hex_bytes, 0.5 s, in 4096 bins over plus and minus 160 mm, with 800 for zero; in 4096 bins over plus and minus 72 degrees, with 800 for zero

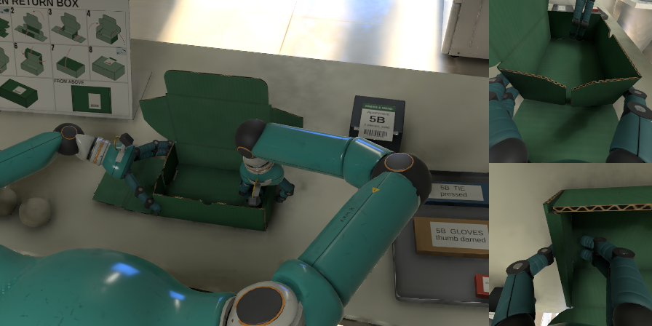R -9 1029 811, 9 98 18, -98 6 20, 29, tips 0 -24 146, 12 22 146, -12 22 146. L -234 1021 866, 89 42 -17, -19 0 -98, 126, tips 0 84 139, 12 -89 136, -12 -86 139. Base. Camera 1061, -4 75 66, 100 6 0

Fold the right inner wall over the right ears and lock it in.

7347E15CD7C2894811D0980083C7F98007EB8018007EE7FE8008008008008008002208008008008007F37FE80080E801800800800
